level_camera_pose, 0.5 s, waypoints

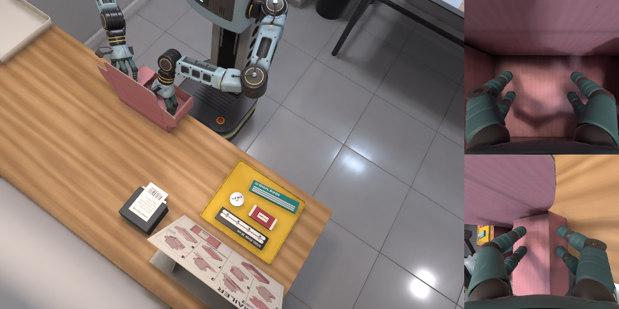R -294 1132 760, 19 66 -72, -63 64 43, 45, tips 18 -31 131, 19 30 131, -19 32 131, -19 -33 132. L -169 1190 684, -23 91 -34, -83 0 56, 87, tips 19 52 131, 19 -52 131, -19 -53 131, -19 52 131. Base. Camera 1215, 9 92 38, 99 -10 0
R427783440519566428437564543045t500500500i500500500m500500500r500500500 L458798421477591466417500556087t500500500i500500500m500500500r500500500 B500500500

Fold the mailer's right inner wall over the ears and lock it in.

R426786438498573432427546550032t500508500i500495500m500499500r500505500 L458800421475591467417498556087m500510502r500494501
